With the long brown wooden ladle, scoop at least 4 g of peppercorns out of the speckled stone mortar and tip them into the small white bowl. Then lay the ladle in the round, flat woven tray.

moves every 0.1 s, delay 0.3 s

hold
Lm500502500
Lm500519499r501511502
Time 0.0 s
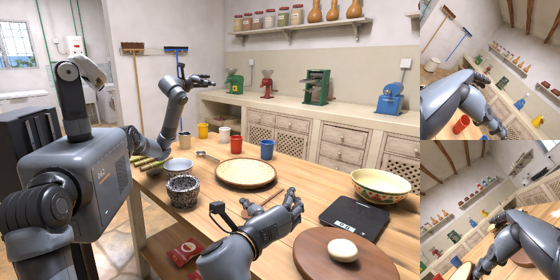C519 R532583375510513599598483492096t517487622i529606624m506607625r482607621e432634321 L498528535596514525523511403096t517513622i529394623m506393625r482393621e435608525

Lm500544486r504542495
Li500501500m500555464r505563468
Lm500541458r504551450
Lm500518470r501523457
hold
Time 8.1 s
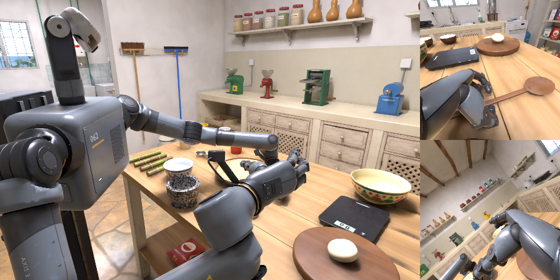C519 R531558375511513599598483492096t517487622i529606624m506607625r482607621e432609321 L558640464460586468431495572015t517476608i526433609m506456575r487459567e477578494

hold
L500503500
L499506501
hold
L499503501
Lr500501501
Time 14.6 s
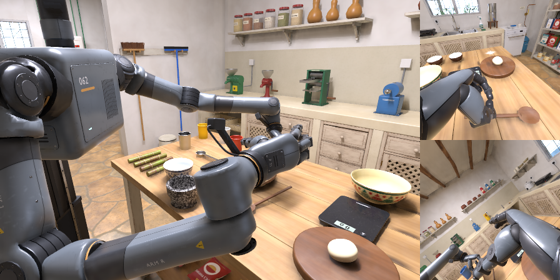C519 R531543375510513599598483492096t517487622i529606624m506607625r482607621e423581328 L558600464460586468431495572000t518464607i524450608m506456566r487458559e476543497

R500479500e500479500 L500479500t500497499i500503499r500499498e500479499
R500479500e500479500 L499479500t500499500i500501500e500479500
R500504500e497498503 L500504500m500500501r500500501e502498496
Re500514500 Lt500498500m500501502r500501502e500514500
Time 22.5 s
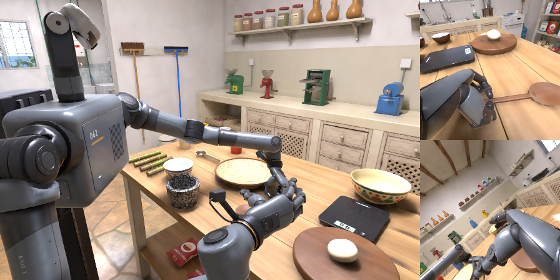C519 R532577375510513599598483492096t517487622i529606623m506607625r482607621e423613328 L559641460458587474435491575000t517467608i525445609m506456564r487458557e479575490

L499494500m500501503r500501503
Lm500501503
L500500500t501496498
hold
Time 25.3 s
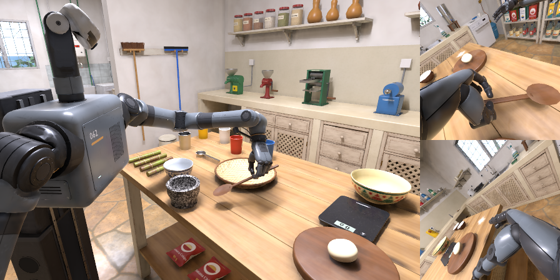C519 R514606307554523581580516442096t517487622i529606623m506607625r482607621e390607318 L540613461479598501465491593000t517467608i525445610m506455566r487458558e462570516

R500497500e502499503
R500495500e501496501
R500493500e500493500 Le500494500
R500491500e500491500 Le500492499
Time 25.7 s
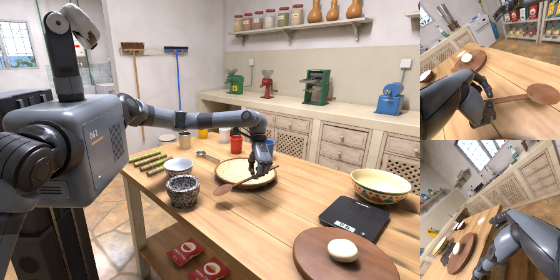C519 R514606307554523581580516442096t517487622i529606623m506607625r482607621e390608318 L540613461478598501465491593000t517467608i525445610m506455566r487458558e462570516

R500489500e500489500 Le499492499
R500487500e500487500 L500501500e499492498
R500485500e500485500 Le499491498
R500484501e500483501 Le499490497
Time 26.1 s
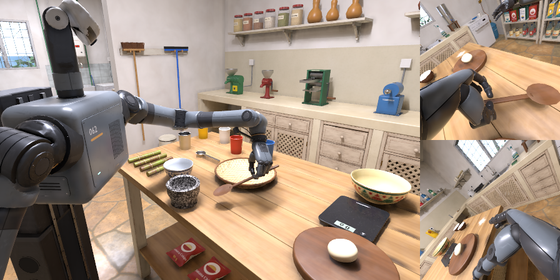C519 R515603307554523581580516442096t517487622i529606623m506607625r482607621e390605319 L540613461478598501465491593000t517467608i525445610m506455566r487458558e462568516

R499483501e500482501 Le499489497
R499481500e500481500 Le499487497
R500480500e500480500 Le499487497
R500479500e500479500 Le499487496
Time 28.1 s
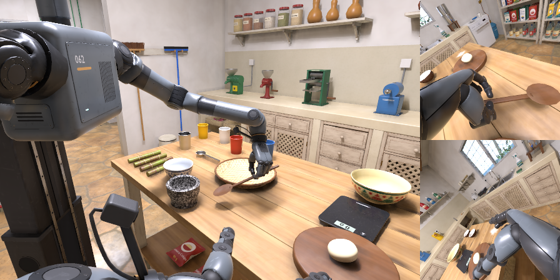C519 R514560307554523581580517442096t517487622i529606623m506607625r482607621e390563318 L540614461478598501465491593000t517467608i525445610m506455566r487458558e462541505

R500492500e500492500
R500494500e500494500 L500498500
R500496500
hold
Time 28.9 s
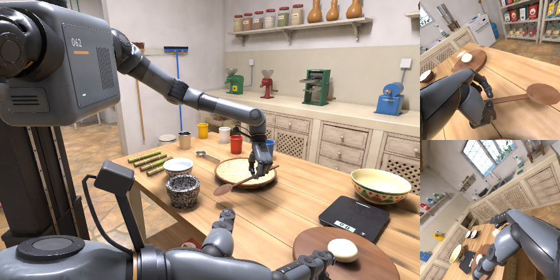C519 R515553307554523581580516442096t517487622i529606623m506607625r482607621e390556319 L540613461478598501465491593000t517467608i525445610m506455566r487458558e463535502

L497489498500502498500
L493478495500505495500
L487467491500508492500
L482460489499509490500
L478458489499511488500
L474462489498512488500t502495497i500504498
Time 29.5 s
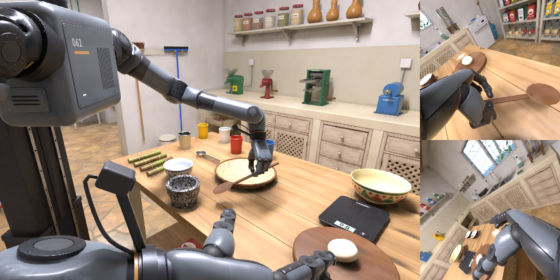C519 R515554307554523581580517442096t517487622i529606623m506607625r482607621e390556319 L539609460482598502468492595000t517467608i525445610m506455566r487458558e461534505

L472469490497512489500t502494497i500505498m500500499
L471475492497512489500r500500499
L469481493497512489500m500500498
L466485494497511489500
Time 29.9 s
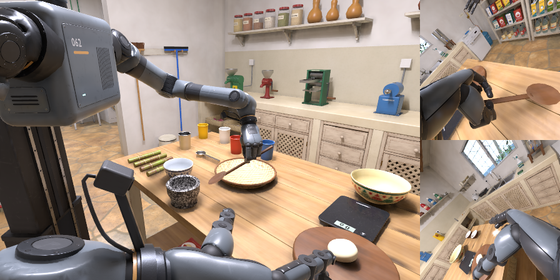C519 R514553307554523581580516442096t517487622i529606623m506607625r482607621e390556319 L530592455500600503483497598000t517467608i525445610m506455566r487458558e451530517

L464488496496511489500
L462491498495512489500
L460494500495512490500
L460496501495512490500
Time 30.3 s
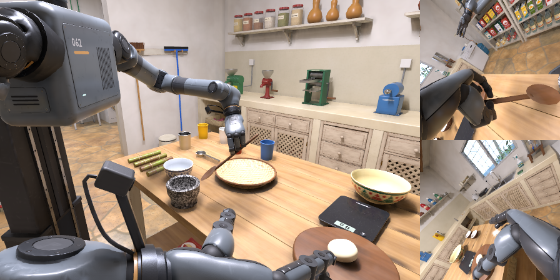C519 R515553307554523581580517442096t517487622i529606623m506607625r482607621e390556319 L518583451518598498500502600000t517467608i525445610m506455564r486458557e439525526

L467499502496509492500
L476501502497507494500e480485507
R500500500 L488501501t501495497e491492503
Lt501496498i500504498m500500501e498497501
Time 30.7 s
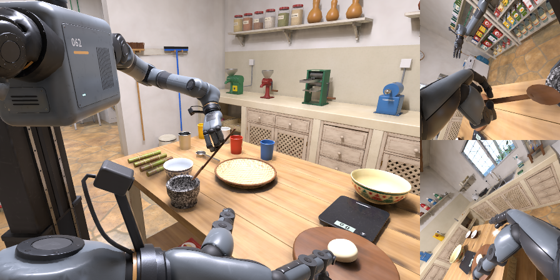C519 R515553307554523581580516442096t517487622i529606623m506607625r482607621e390556319 L501580450533594487518508598000t517467608i525445610m506455564r486458557e424518532

Lr500500501
Lm500500502
L500500500500501500500
L498500498500504500500
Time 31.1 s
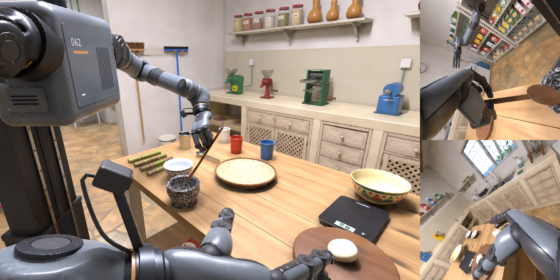C519 R514553307554523581580516442096t517487622i529606623m506607625r482607621e390556319 L495580451537591482525509596000t517467608i525445610m506455564r486458557e419514534

L495500496499508500500
L493500493499512500500
L491499491499516500500
L490499491499518500500
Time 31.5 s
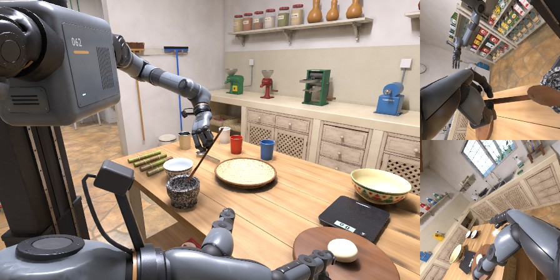C519 R514553307554523581580516442096t517487622i529606623m506607625r482607621e390555319 L495580450536591481527509596000t517467608i525445610m506455566r487458558e419514534

L489500491499518500500
L489500492499518500500t501495498i500505497
L488500493498518500500m500500499
L488500494498518501500t501494497r500500499
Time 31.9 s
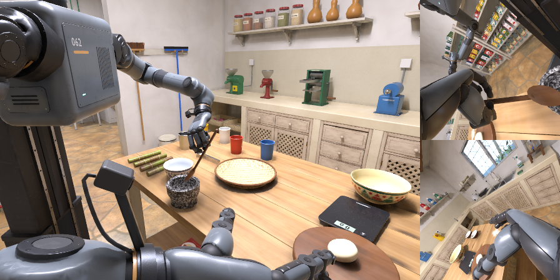C519 R515553307554523581580516442096t517487622i529606623m506607625r482607621e390555319 L491580447532591472548510587000t517467608i525445610m506455566r487458558e423517532

L488500494499518501500m500500498
L488500495499518500500t501496498i500504497m500500499
L487499496499518500500t501495498
L486499496499518501500i500505497
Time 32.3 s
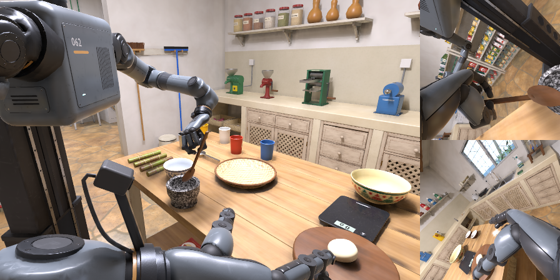C519 R514553307554523581580516442096t517487622i529606623m506607625r482607621e390555319 L486580443523590462569512571000t517467608i525445610m506455565r487458558e427521530

L486500497500518501500m500500501r500500501
L487500498499518500500
L487500499499518501500
L486500500499518501500
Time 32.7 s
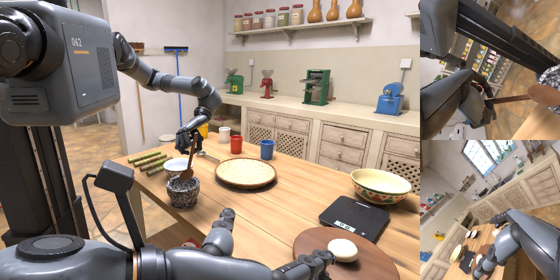C519 R515553307554523581580516442096t517487622i529606623m506607625r482607621e390555319 L480580441511589456586513550000t517467608i525445610m506455564r486458557e433524528

L487500501499518501500m500500499r500500499
L487500502499518501500
L487500502500518501500
L487500503500518501500t501496498i500504497
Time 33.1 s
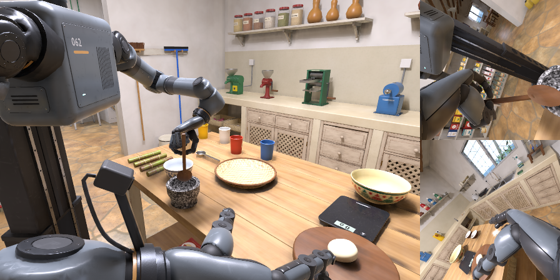C519 R515553307554523581580516442096t517487622i529606623m506607625r482607621e390555319 L473580440499589453596514524000t517467608i525445610m506455565r487458558e437526525

L487500503499518501500t501495498m500500501r500500501e511500495
L488500504499518501500t501496498e512499495
L489500505500518501500i500503498m500501502r500501502e513497496
L491500504500515501500t501497499m500501502r500501502e512495498
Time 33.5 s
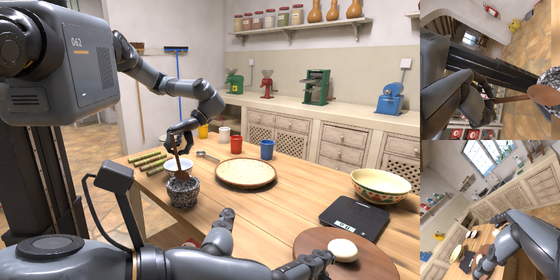C519 R514553307554523581580516442096t517487622i529606623m506607625r482607621e390555319 L467580441485588455599516498000t517467608i525445610m506455564r486458557e442528523

L493499503500510500500m500501502r500501502e509494499
L496499502500505500500m500500502e505496500
hold
hold
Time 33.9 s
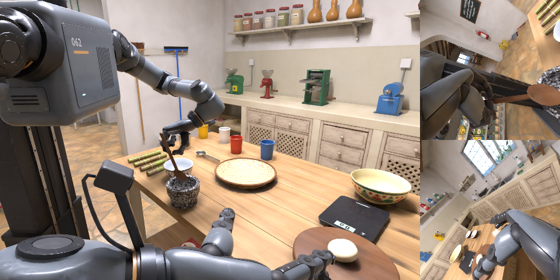C519 R514553307554523581580516442096t517487622i529606623m506607625r482607621e390556319 L462580443473587459595517473000t517467608i525445610m506456566r487458559e447527521

L500500500
L500501500
L500506501498500499500
L499511503496499497500
L500517505495499497500
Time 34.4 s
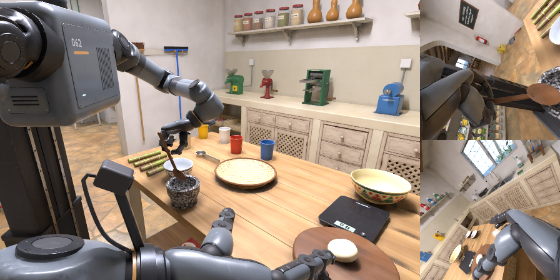C519 R514553307554523581580516442096t517487622i529606623m506607625r482607621e390556319 L461580443471587460593517468000t517467608i525445610m506456568r487459560e448526521

L501520505495499499500
L502518503496499501500
L502515503497500501500
L502513502498500500500
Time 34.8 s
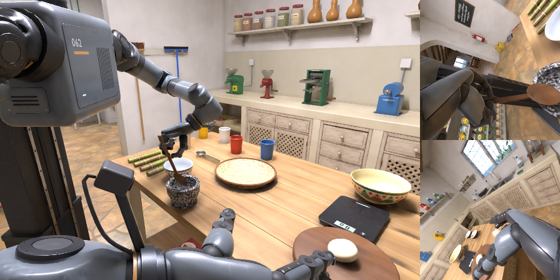C519 R515553307554523581580516442096t517487622i529606623m506607625r482607621e390556319 L461585444474586456594513468000t517467608i525445609m506456568r487459560e445526522

L501511500
L500508500
L501506500501499500500
L504505499502497499500
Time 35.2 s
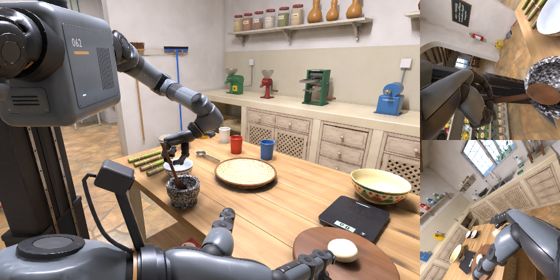C519 R515553307554523581580516442096t517487622i529606623m506607625r482607621e390556319 L462592445473583452594512468000t517467608i525445609m506456568r487459560e444529522

L506504497504495498500
L507504495505492497500
L508504494505490497500
L508504494505489498500
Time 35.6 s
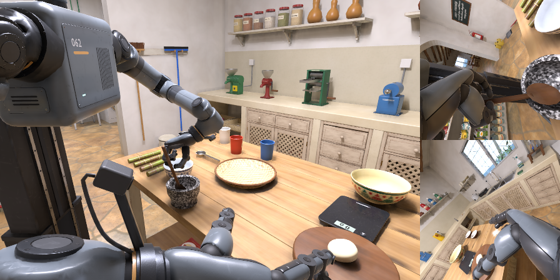C519 R514553307554523581580516442096t517487622i529606623m506607625r482607621e390556319 L462595445474584452594512469000t517467608i525445609m506456568r487459560e444530521

L507504496506487498500
L507503497505487498500
L508503497504487499500
L510503498504486499500
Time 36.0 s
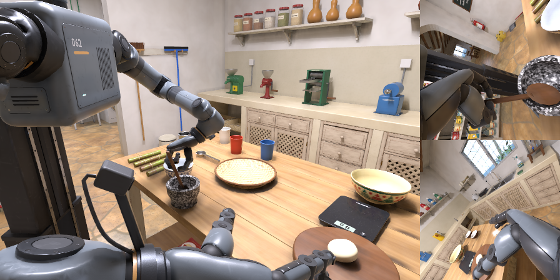C519 R514553307554523581580516442096t517487622i529606623m506607625r482607621e390556319 L466597443484588456598510485000t517467608i525445609m506456568r487459560e444531520

L511503498504486499500
L511503499504486499500
L510503500504486500500
L509503501503486500500
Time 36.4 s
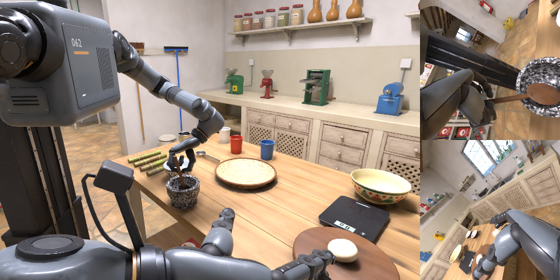C519 R514553307554523581580516442096t517487622i529606623m506607625r482607621e390556319 L470598442494591460599509505000t517467608i525445609m506456568r487459560e442531521

L508502501503486500500t501496498
L508502502503486500500i500503499
L507503504503486500500
L506502505502486500500m500500499
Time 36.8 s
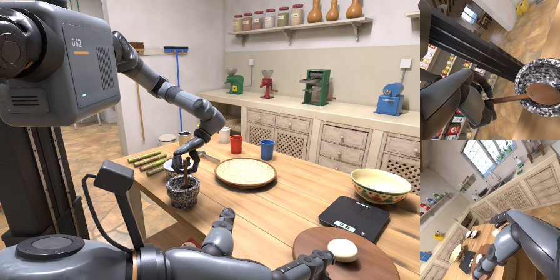C519 R515553307554523581580516442096t517487622i529606623m506607625r482607621e390556319 L475600442502594465596508527000t517467608i525445609m506456568r487459560e440531522

L505501504502487500500
L502501503501492501500i500504498
Lr500500499
hold
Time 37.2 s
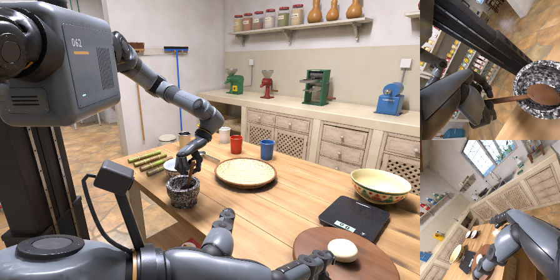C519 R515553307554523581580516442096t517487622i529606623m506607625r482607621e390556319 L479601443508595470588507547000t517467608i525445610m506456568r487459560e437530524

hold
hold
L500500500i500503498
Lm500500501r500500501
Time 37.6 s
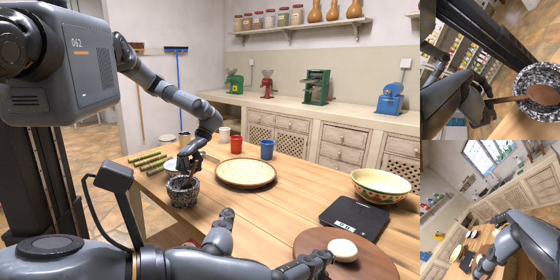C519 R514553307554523581580516442096t517487622i529606623m506607625r482607621e390556319 L479601444510595471585507553000t517467608i525445610m506456567r487459560e436529524

hold
hold
hold
Li500504498
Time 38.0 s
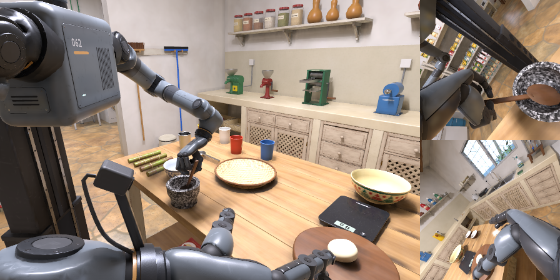C519 R514553307554523581580516442096t517487622i529606623m506607625r482607621e390556319 L479601444510595471585507553000t517467608i525445610m506456567r487459560e436530524

Lt501496498m500500499
Lr500500499
hold
hold
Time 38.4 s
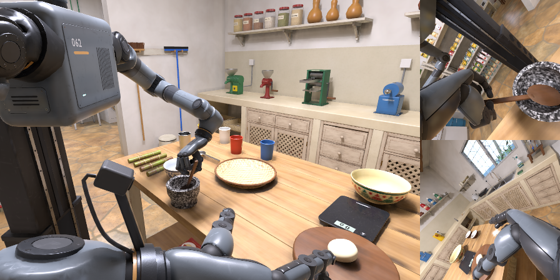C519 R515553307554523581580516442096t517487622i529606623m506607625r482607621e390556319 L479601444510595471585507553000t517467608i525445610m506456568r487459560e436530524

hold
hold
hold
L498501500501501501500
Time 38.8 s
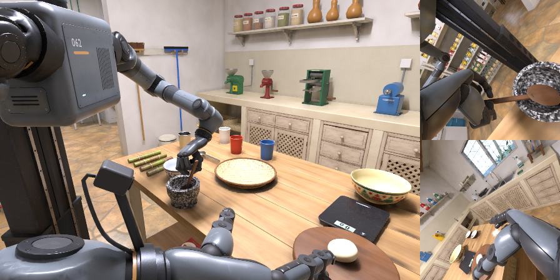C519 R514553307554523581580516442096t517487622i529606623m506607625r482607621e390556319 L479601444510595471585507553000t517467608i525445610m506456567r487459559e436530524

L496503500503502503500
L496504499504502504500
L497504499504501504500
L499503499504501503500
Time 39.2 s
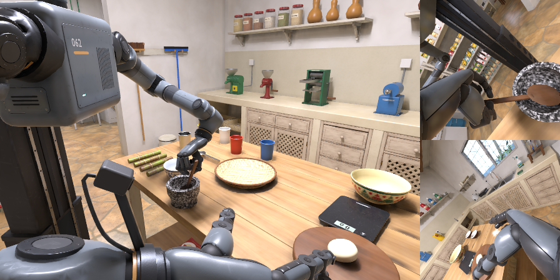C519 R514553307554523581580516442096t517487622i529606623m506607625r482607621e390556319 L479602444509595472585507552000t517467608i525445610m506456567r487459559e436530524

L500502499504501502500
L500500498504500501500
L500498498504500501500
L501499498505500502500
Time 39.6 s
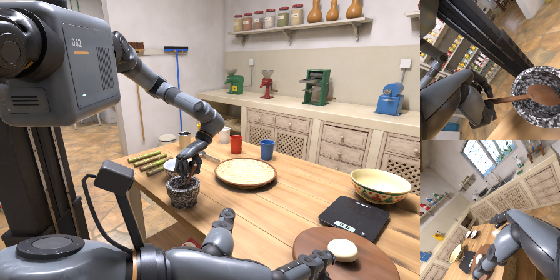C519 R515553307554523581580516442096t517487622i529606623m506607625r482607621e390556319 L478603444503597477586509551000t517467608i525445610m506456567r487459559e439531522

L501500497506500503500i500505497m500500499
L502501495507500503500t500498500r500499500
L503503494509500503500t499500502i500501501m500500508r500501507
L502506494511500504500t499497502
